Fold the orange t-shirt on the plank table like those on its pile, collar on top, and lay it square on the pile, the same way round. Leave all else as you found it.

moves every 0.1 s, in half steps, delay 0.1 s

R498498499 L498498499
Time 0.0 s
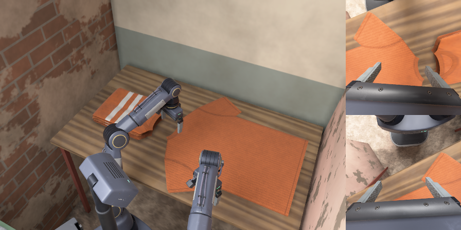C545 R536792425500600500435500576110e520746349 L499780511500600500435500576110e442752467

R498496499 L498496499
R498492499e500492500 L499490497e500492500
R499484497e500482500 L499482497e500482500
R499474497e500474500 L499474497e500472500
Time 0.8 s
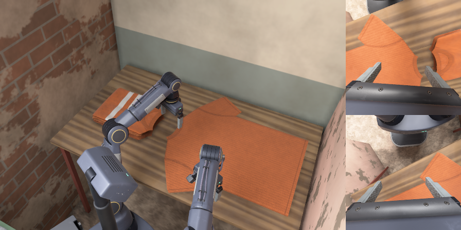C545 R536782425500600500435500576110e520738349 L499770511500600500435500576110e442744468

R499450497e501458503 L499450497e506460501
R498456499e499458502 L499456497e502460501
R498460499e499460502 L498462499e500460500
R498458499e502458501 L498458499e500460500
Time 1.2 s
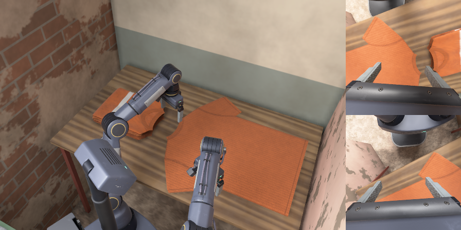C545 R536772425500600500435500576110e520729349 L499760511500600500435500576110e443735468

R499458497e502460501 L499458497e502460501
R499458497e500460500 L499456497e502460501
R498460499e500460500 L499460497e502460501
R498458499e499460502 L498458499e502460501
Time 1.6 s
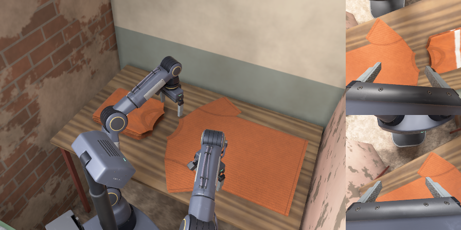C545 R536763425500600500435500576110e520720349 L499751511500600500435500576110e443726468

R499460497e500460500 L498458499e502460501
R499462497e500460500 L499460497e500460500
R499458497e502460501 L499458497e500460500
R498458499e501460503 L498458499e500460500
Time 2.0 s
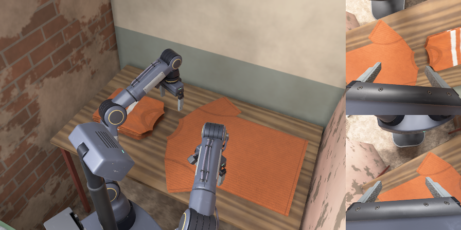C545 R536754425500600500435500576110e520711349 L499742511500600500435500576110e443717468

R498458499e501460503 L498458499e502460501
R498460499e500460500 L499460497e500460500
R499458497e500458500 L499458497e500460500
R499460497e500460500 L499460497e500460500
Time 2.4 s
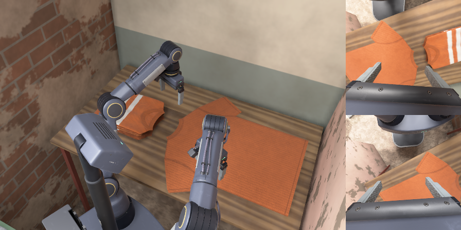C545 R536746425500600500435500576110e520702349 L499734511500600500435500576110e443708468

R499458497e500460500 L498458499e500460500
R498460499e500460500 L498460499e500460500
R498458499e501460503 L496458498e502460501
R498460499e502460501 L497458496e500460500
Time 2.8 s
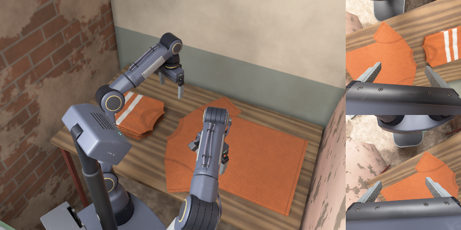C545 R536736425500600500435500576110e520693349 L499724511500600500435500576110e443699468

R499456497e500458500 L499456497e502460501
R499458497e500458500 L499458497e502458501
R499458497e500460500 L498458499e502460501
R499458497e500460500 L498458499e502460501
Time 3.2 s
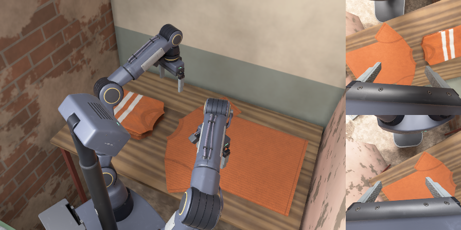C545 R536727425500600500435500576110e520684349 L499715511500600500435500576110e443689468

R498460499e500458500 L499460497e499458502
R496470498e500458500 L499468497e494458499
R497478496e501468498 L498476499e496468500
R499484497e500482500 L497484496e498482499
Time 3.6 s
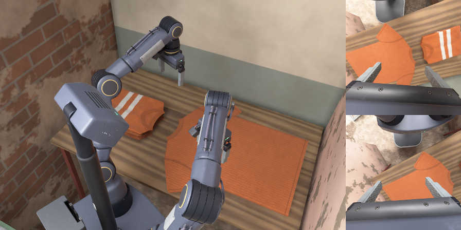C545 R536720425500600500435500576110e520675349 L499708511500600500435500576110e442680468

hold
L499496497
hold
hold
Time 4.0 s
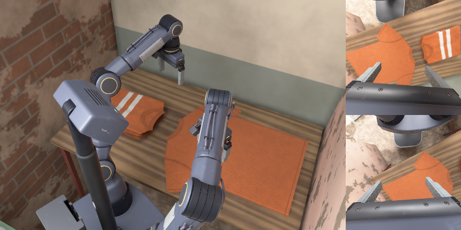C545 R536718425500600500435500576110e520673349 L499706511500600500435500576110e442678467

hold
B501499504
B503494515
B506488531
B510483546
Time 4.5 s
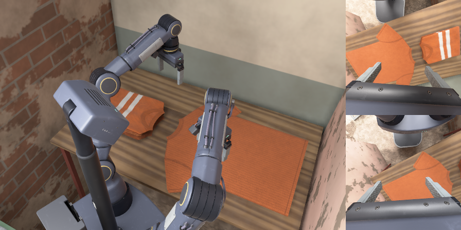C545 R536718426500600500433500574110e522673350 L498706512500600500433500574110e442678467

B512479556
B514476564
B515474569
B515475566
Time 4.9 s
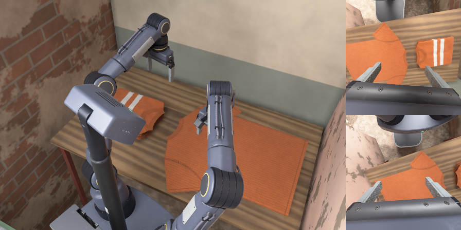C545 R538718435500600500424500564110e536673359 L488706514500600500424500564110e438678461

B513477563
B512480555
B509485541
B505490527
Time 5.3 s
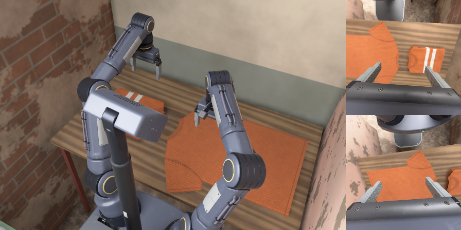C545 R538718448500600500411500546110e550673372 L472706515500600500411500546110e434678454

hold
hold
hold
hold
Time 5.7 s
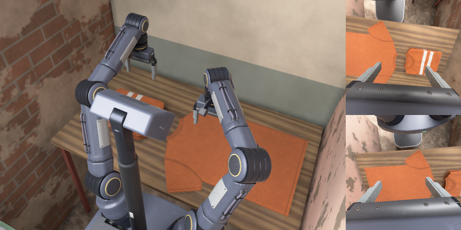C545 R537718451500600500409500542110e553673375 L468706515500600500409500542110e434678451

hold
hold
hold
hold
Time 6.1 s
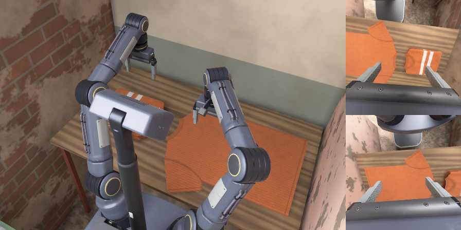C545 R537718451500600500409500542110e553673376 L468706515500600500409500542110e434678452

R523510492 L510514485500498500500
R546520486500500500495 L522532471500494500495
R559524484 L528540465500494500500
R561528483500500500492 L529542463500494500492
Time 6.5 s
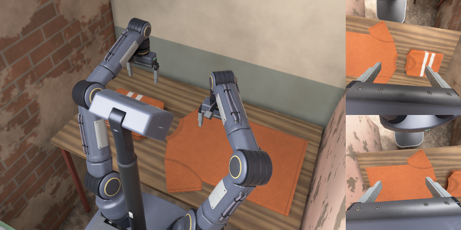C545 R542720450500600500409500542110e554673373 L470710512500600500408500540110e432677449

R563532484 L530548461500492500500
R567536481500502500497 L531552460501492498496
R567538481 L531554460501492498500
R569542480501500498496 L532558458500492500497
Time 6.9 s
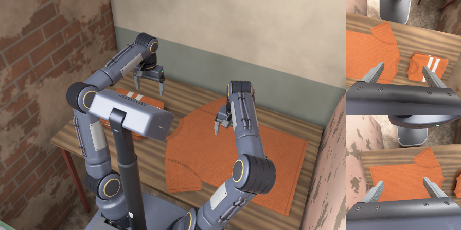C545 R558729446499600500410500543099e556673369 L478722503500600500406500534098e429675444

R571548481 L532560456500492500500
R572550480500500500496 L533564454500490500496
R569552480500502500500 L533568454500490500500
R569556480501502498496 L532572456500490500496
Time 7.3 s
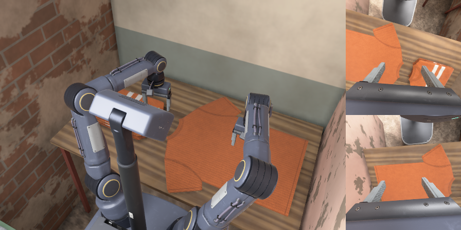C545 R574740442499600500410500543091e557674366 L485736494499600500404499528091e428674441

R568562482 L531574455501490498500
R566564483500500500496 L531574455501490498496
R560566482 L530576457498490499500
R557566483501500498496 L530578457498490499495
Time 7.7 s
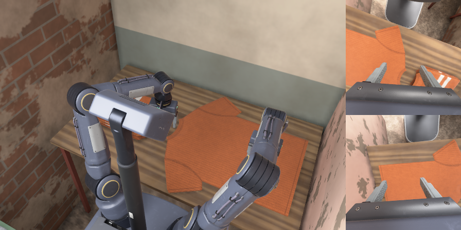C545 R589754439499600500410500543083e558674369 L493754484500600500402500520083e430674441

R554568484 L527580458500490500500
R550570483501502498496 L524580459501490498496
R546572486 L522580462501490498500
R543576487500500500496 L522582462500490500496
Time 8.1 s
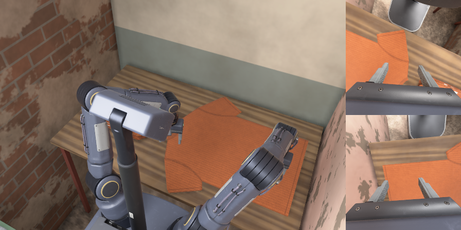C545 R601770435500600500410500544075e563676375 L499772475500600500401500512074e436675445

R539576487 L522580464500490500500
R538578488501500498496 L521580466500490500496
R535578489 L518580466501490498500
R533580488500500500496 L517580468501490498497
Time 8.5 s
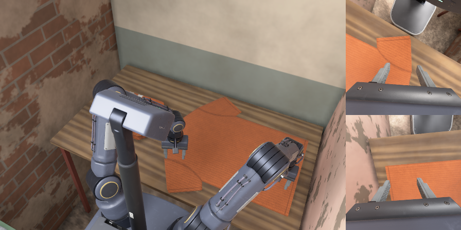C545 R610788433500600500410500544067e570680384 L504790468499600500400499504066e448677449

R528576490 L515574472500490500500
R525576491501500498497 L514572474498492499497
R522574493 L510568476499492497500
R517572493501500498497 L510566476501492498497
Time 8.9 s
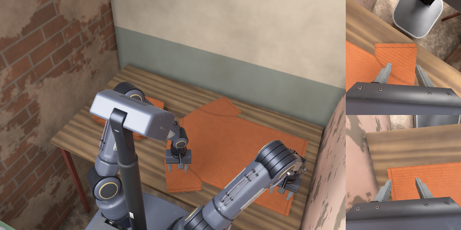C545 R617805431500600500410500544060e578688392 L508807462500600500400500497060e463683452

R515568492 L510564478500492500500
R513564493 L509560480500494500500
R512560495 L507554483501494498500
R509552496 L503548486501494498500
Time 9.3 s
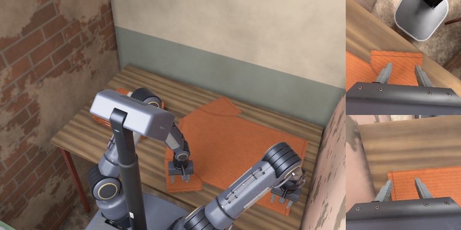C545 R620819430500600500410500544057e586697398 L510819458499600500400499492057e477690453

R502530496500500500500 L500528491
R498508499500500500497 L499508497500500500497
L498498499500500500500
hold
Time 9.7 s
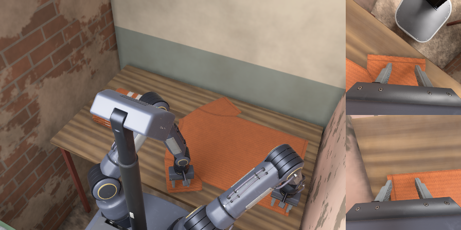C545 R622827429500600500410500544057e590702400 L511826456500600500401500490057e484694452

hold
hold
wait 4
R496496498 L496498498
hold
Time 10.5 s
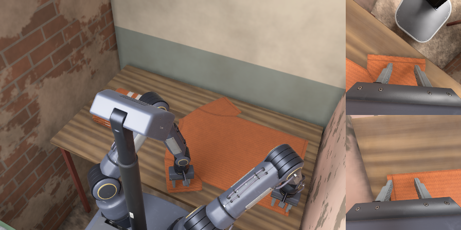C545 R622826429500600500410500544054e590702400 L511826456500600500401500489054e484694452

R496496498
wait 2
R498504499 L496504500
R497510501 L496510500
R497512501 L498514499
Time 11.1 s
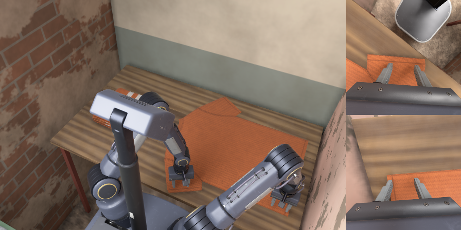C545 R622827429500600500410500544054e590702400 L511826456500600500401500489054e484694452

R497514501 L498516499
R498514499 L497516501
R496510498 L497512501
R496504498 L497506501
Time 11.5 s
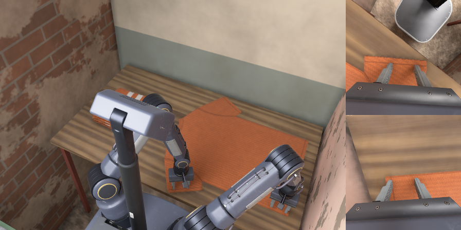C545 R622830430500600500410500544054e591705401 L511829456500600500401500489054e487697453

R498500499
hold
hold
hold
R496500498 L498502499
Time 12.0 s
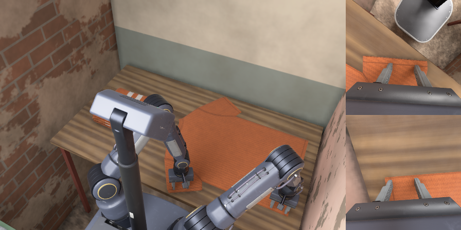C545 R622831429500600500410500544054e591705402 L511831456500600500401500489054e487697453

R496502498 L498504499
R498504499 L498504499
R498504499 L498504499
R497504501 L496504498
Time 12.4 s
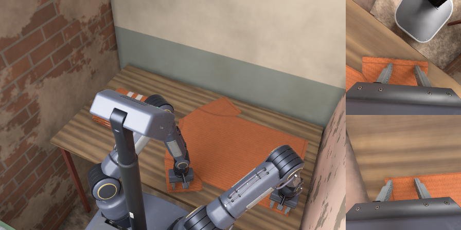C545 R622832429500600500410500544054e591706402 L511832456500600500401500489054e488698453

R498504499
L498504499
hold
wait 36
R497504501500502500495 L498504499500500500495
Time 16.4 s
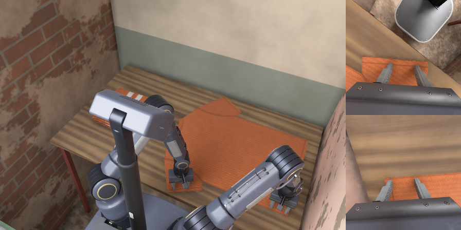C545 R622832429500600500410500544054e591706402 L511832456500600500401500489054e488698453

R496504500
R495504502500500500490 L498504499500500500490
R493504501 L496504498
R493504501500500500494 L496504498500500500494
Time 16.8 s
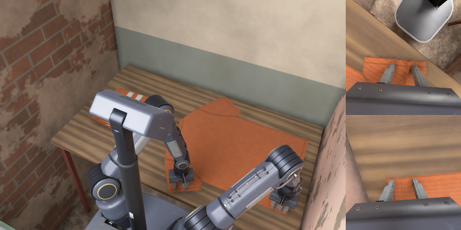C545 R621832430500600500410500544045e591706403 L511832456500600500401500489044e488698453

R491504500
R491502500500500500495 L496504498500500500495
hold
R493504501499500502495 L496504498498500499494
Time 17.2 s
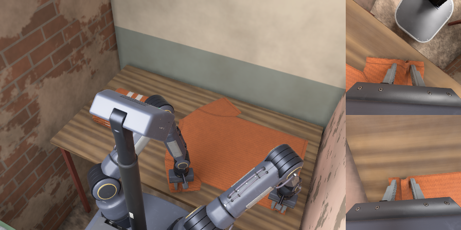C545 R620832430501600500410500544034e591706403 L511832456500600500401500489034e488698453

hold
R493504501500500500494 L496504498500500500495
R493504501
R493504501500500500495 L496504498500500500494
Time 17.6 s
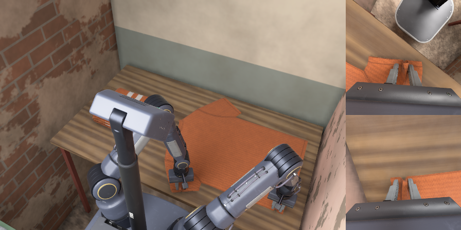C545 R620832431501600500410500544024e591706403 L511832456500600500401500489024e488698453

R491502500
R491504500499500502494 L494504499500500500495
hold
R493504501500500500495 L496504498500500500495
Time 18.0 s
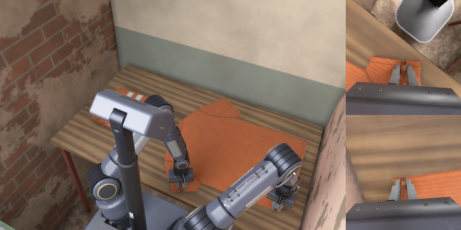C545 R619832431500600500410500544014e590705404 L511832456501600500401501489014e488698453

hold
R493504501499498502497 L496504498499500502497
R491502500
R491504500500500500500
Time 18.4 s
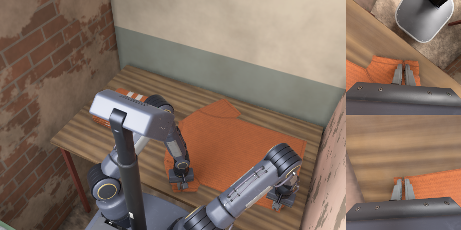C545 R619832431500600500410500544007e590705404 L511832456500600500401500489006e488698453

R493504501
R493504501
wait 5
R494502499
hold
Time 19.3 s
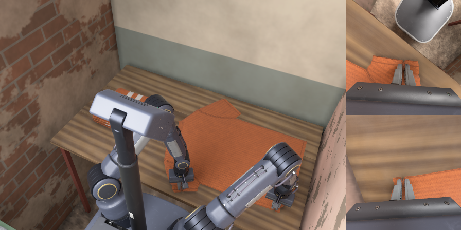C545 R618832432501600500410500544007e590705404 L511832456500600500401500489006e488698453

hold
hold
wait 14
R496498498 L496492500500502500500
R496492500 L496480500500504500500
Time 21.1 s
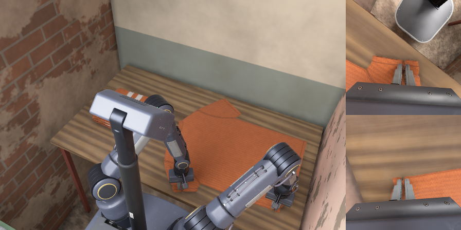C545 R618832432500600500410500544007e590705404 L511832456500600500401500489006e488698453

R497486501 L497472501500504500495
R499482502 L500466504500504500500
R501480503 L502464508500504500500
R500480504 L503462511500506500500
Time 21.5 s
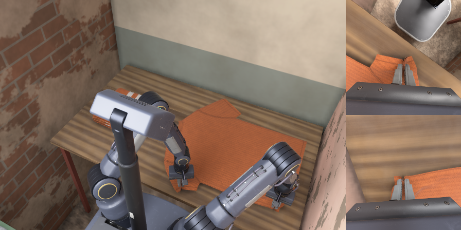C545 R618829432500600500410500544006e589703403 L511825457500600500400500493004e483694453

R502480505 L503460511500506500500
R501478507499500502500 L506456514500506500500
R502476510497500501500 L509454521499512502500
R504476514496500500500 L513452532496518503500
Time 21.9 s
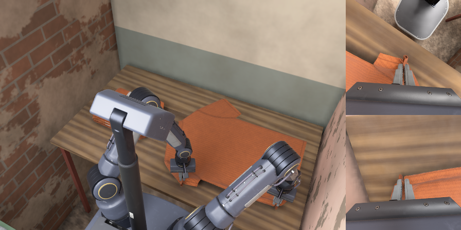C545 R618825434499600500410500544006e588701402 L513816460500600500400500498004e476690453

R507476517496500503500 L517452541495520502500
R509476521496500503500 L522450548496522500500
R510478524496500503500 L525454554496522500500
R509480525495500502500 L526460557496522503500
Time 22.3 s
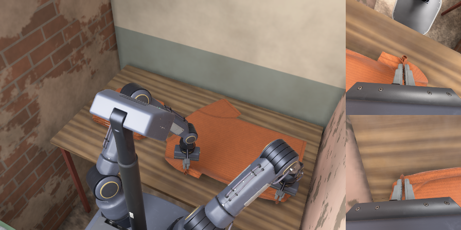C545 R620820437498600497410500544006e586701404 L517807468499600497401499512004e468688458

R510484524495500502500 L524470556495524502500
R512486524494500503500 L526474557493524501500
R511488526492500502500 L528480558492524502500
R511490526492500502500 L529484561492524502500
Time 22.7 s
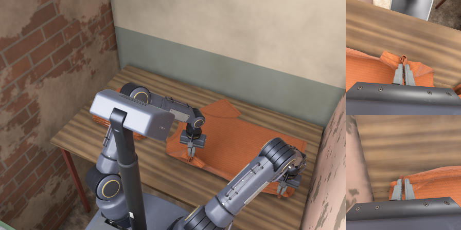C545 R623817443496600493410500544006e586703407 L523799481497600493404499529004e467693464

R510492524491500504500 L525490559491522500500
R510496524493500505500 L524494556491520500500
R510498524491500504500 L525500554490518502500
R509502521489500503500 L523506551489518503500
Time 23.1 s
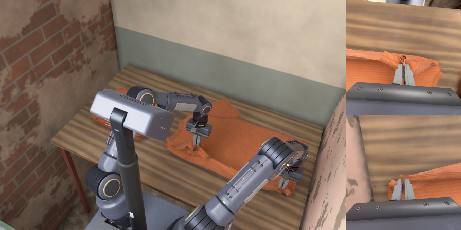C545 R626815449493599486410500544006e587708413 L529797495494599486411500545004e471702472

R509504521489500503500 L522510548489516503500
R507502517491500504500 L520512540490512502500
R503500511 L510508524
L501502507498502499500
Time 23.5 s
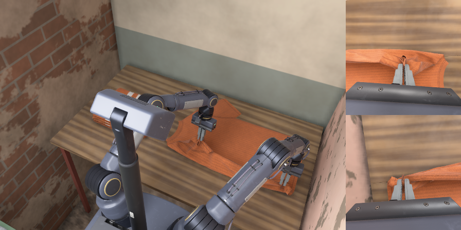C545 R628816453490597478410500544006e588716419 L535799505489597479416503555004e479716477

L496496498501502498500
L496498498
hold
hold
hold
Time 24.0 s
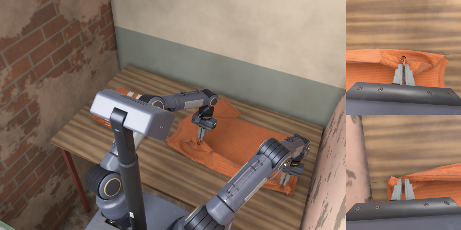C545 R628816454489597478410500544006e588717419 L535799506489597478417503556004e479717478

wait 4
L496498498
R497498496
R496498495 L496498495 B501500500
R496498495 L494498494 B502500500
R494498494 L494498494 B504500500
R493498492 L493500492 B505500500
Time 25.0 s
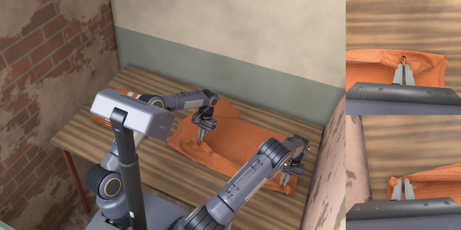C545 R628817454489597478410500544006e588717419 L535799506489597478417503556004e479717478

R494498490 L494500490 B505500500
R493498487 L492498489 B505500500
R491496486 L491496486 B506500499
R490498485 L490498485 B508500499
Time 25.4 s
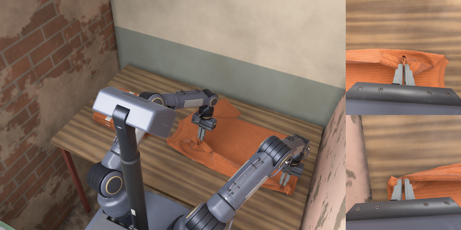C545 R628817454489597478410500544006e589715420 L535799506489597478417503556004e479715479

R490498485 L489498483 B509500500
R490498485 L489500483 B509500500
R489496483 L488498480e487492502 B510500500
R486496479 L486498479 B511499500
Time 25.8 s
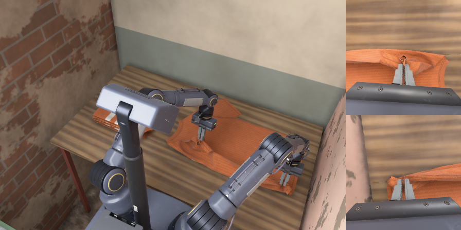C545 R628817454489597478410500544006e590712422 L535800506489597478417503556004e479712482

R486498479 L485500481 B511499499
R488500480 L487498477 B512500499
R485498476 L486496475 B513500499
R484498478 L485498476 B513500500
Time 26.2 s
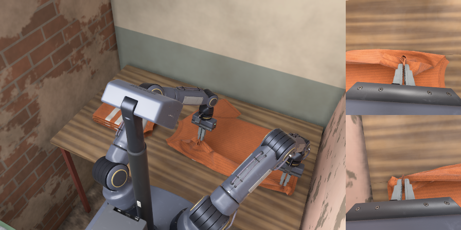C545 R628817453489597478410500544006e592709423 L535799506489597478417503556004e478709486

R486496475499498502500 L484498475 B513500500
R485498474 L485498474 B514500500
R483498473 L483498473 B515500499
R485498474 L483500473 B515499499
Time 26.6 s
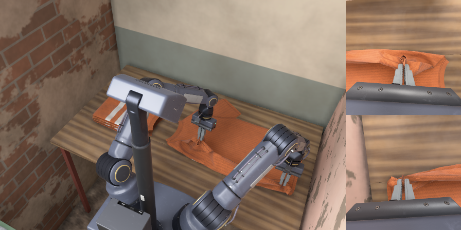C545 R628817454489597478410500544006e594706426 L535799506489597478417503556004e478705490

R486498472 L483500473500498500500 B516499499
R484498471 L484498471 B516500500
R484498471 L482498470 B516500500
R482496470 L480498469 B516500499
